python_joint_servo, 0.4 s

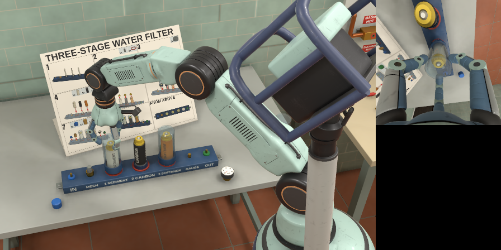R joints 14 40 70 2 63 -92, 585 -143 165, -1 0 -100, 21 98 0, 48, tips 0 -31 146, 28 15 146, -28 19 146. Torso joints 290. Base. Camera -3 930 1266, 22 -72 -65, -95 -30 1
arm.servo_j([0.237, 0.706, 1.230, 0.028, 1.094, -1.604])
arm.gripper.move(0.048)
arm.move_thumb(0.000, -0.031, 0.146)
arm.move_index(0.028, 0.015, 0.146)
arm.move_middle(-0.028, 0.019, 0.146)
torso.move(0.290)
base.move(0.000, 0.000, 0.000)

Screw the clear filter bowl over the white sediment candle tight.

arm.servo_j([0.238, 0.707, 1.229, 0.027, 1.094, -0.768])
arm.gripper.move(0.034)
arm.move_thumb(0.000, -0.016, 0.141)
arm.move_index(0.009, 0.006, 0.139)
arm.move_middle(-0.008, 0.003, 0.138)
